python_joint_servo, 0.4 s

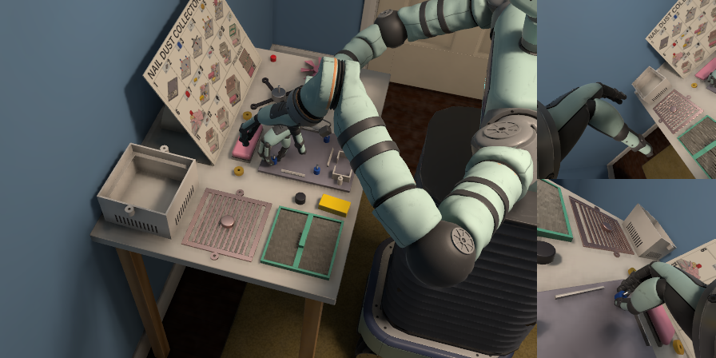R joints 62 23 -64 83 51 -62 57, 534 55 26, 1 8 -100, 81 58 6, 8, tips 12 29 104, 20 49 105, 6 50 106. L joints 76 95 -38 120 116 -97 78, 468 309 377, 0 0 -100, -100 0 0, 81, tips 13 10 103, 18 -89 104, 3 -90 105. Torso joints 223. Base. Camera 287 992 1166, 17 -60 -78, -96 -28 1
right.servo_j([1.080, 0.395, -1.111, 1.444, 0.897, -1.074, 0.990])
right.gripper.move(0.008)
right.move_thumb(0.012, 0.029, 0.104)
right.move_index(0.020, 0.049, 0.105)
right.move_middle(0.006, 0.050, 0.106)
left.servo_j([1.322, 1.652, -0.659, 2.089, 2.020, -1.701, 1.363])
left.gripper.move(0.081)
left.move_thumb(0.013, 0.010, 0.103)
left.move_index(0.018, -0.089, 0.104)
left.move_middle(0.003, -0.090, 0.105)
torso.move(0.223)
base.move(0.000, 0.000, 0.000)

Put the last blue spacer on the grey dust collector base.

right.servo_j([1.082, 0.396, -1.110, 1.446, 0.900, -1.077, 0.990])
right.gripper.move(0.012)
right.move_thumb(0.012, 0.026, 0.104)
right.move_index(0.019, 0.051, 0.106)
right.move_middle(0.006, 0.053, 0.106)
